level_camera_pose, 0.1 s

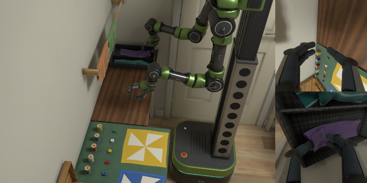R 72 1458 2046, -40 91 6, -90 -41 12, 26, tips 0 -22 145, 12 21 146, -12 21 146. L -31 1344 1438, -76 64 10, 64 77 -8, 30, tips 0 24 145, 12 -23 146, -12 -23 147. Base. Camera 1506, 0 68 74, 100 0 0
R518864762460591506410459512026t500500500i500500500m500500500 L492836610424564510564577492030t500500500i500500500m500500500 B500500500

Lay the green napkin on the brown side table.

R518863761460591506410459512026t500499500i500501500 Li500499500
